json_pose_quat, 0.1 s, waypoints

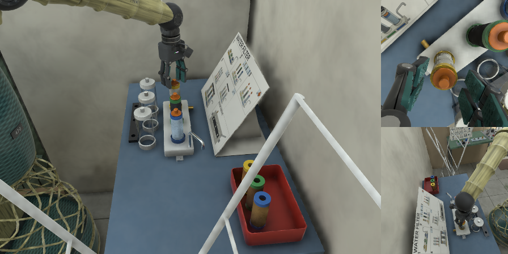R 701 250 161, 0 0 -100, -71 -70 0, 56. Camera 870 -713 721, -9 77 -63, 100 9 -3
{"arm": {"position": [0.701, 0.250, 0.161], "rotation": [0.000, 0.923, -0.385, -0.002], "gripper": 0.056}}

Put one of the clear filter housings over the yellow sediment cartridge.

{"arm": {"position": [0.694, 0.250, 0.196], "rotation": [-0.005, 0.923, -0.386, -0.004], "gripper": 0.076}}
